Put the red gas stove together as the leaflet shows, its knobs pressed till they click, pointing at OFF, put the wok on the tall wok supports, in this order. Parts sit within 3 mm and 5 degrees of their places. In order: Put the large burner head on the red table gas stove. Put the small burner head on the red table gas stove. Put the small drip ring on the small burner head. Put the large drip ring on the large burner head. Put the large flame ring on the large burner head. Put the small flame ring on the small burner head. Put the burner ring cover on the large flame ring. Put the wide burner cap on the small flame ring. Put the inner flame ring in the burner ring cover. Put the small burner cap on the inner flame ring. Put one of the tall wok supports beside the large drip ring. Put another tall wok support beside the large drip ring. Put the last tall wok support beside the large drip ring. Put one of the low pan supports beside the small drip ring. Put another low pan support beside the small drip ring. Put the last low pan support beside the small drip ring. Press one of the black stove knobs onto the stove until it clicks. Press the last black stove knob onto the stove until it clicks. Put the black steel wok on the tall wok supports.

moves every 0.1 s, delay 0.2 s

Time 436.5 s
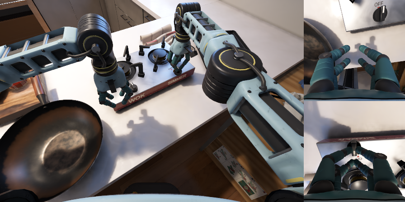C555 R530610378497600496413496452005t518489630i519510630m481504631r481495630e541553304 L472596320500600501594500535019t519518631i519482631m481482631r481517631e402554294 E500555

R501502498
hold
R500500499
R499500500
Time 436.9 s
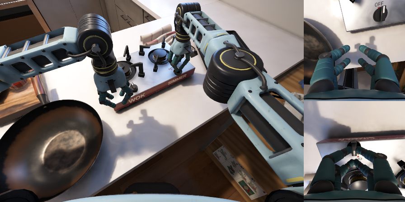C555 R530610378497600496413496452005t518489630i519510630m481504631r481495630e542553304 L472596320500600501594499535019t519518631i519482631m481482631r481517631e402554294 E500555

hold
R500500499
R501501499
hold
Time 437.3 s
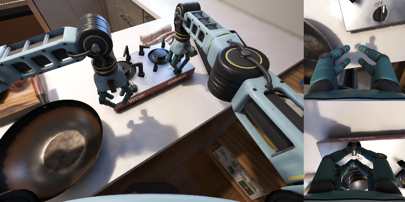C555 R530610378497600497413496452005t519489630i519510630m481504631r481495630e545553305 L472596320500600501594500535019t519518631i519482631m481482631r481517631e401554294 E500555

R501502498
R501502498
R501503498
R501502499
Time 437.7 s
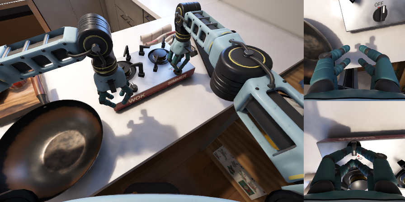C555 R530610378497600496413496452005t519489630i519510630m481504631r481495630e546553305 L472596320500600501594499535019t519518631i519482631m481482631r481517631e402554294 E500555

R502501499
hold
hold
R501501497
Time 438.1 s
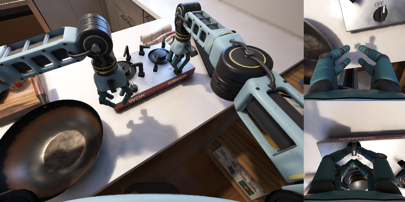C555 R531610379497600497413496452005t519489630i519510630m481504631r481495630e547553305 L472596320500600501594499535019t519518631i519482631m481482631r481517631e402554294 E500555

R501501497
hold
R502500498
R502499498
hold
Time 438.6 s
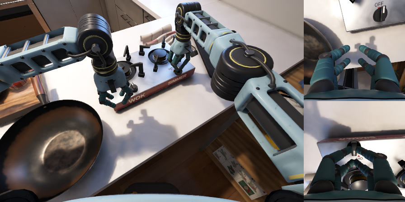C555 R531610378497600496412496452005t519489630i519510630m481504631r481495630e547553305 L472596320500600501594499535019t519518631i519482631m481482631r481517631e402554293 E500555

R501498497
hold
R500499496
R501501496
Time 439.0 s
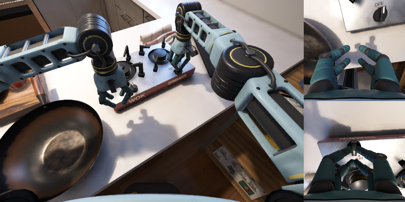C555 R531610379497600496412496452005t519489630i519510630m481504631r481495630e547553305 L472596320500600500594499535019t519518631i519482631m481482631r481517631e402554293 E500555

R501502496
R501502496
R501502496
hold
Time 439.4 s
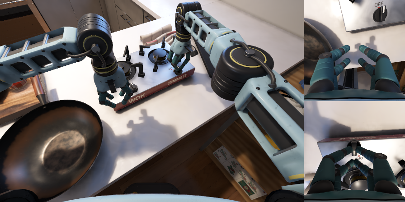C555 R531610378497600496413496452005t519489630i519510630m481504631r481495630e547553305 L472596320500600501594499535019t519518631i519482631m481482631r481517631e402554293 E500555

hold
R501503497e484505496
R501504497
R501506496
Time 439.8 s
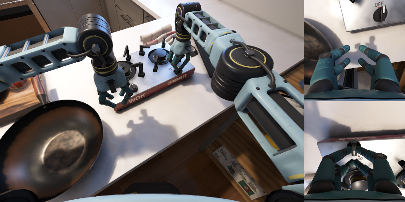C555 R531611378497600496413496452005t519489630i519510630m481504631r481495630e547553305 L472596320500600501594499535019t519518631i519482631m481482631r481517631e402554293 E500555

R501508497
R501510497
R501512497
R501514497t500529481i500459466
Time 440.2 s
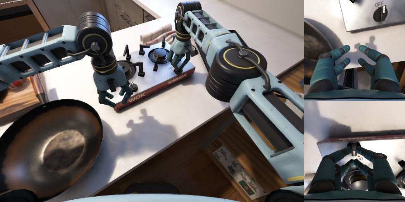C555 R531610379498600497413496452005t518489630i519510630m481504631r481495630e544553304 L472595320500600501594499535019t519518631i519482631m481482631r481517631e402554294 E500555

R501500498500500500500
R501500498500500501500
hold
hold
